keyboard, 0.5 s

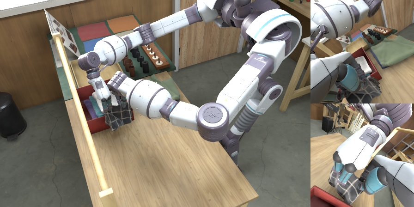R -288 1008 993, 1 100 -3, 39 -3 -92, 0, tips 22 47 154, 28 67 155, 6 62 155. L -211 1009 1027, 2 100 -3, 38 -3 -92, 0, tips 21 -44 153, 29 -63 154, 6 -62 155. Base. Camera 1221, -3 71 71, 100 4 0

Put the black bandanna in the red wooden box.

R> a22 f18 w52 k4 l2 L> a22 f19 w52 k4 l1
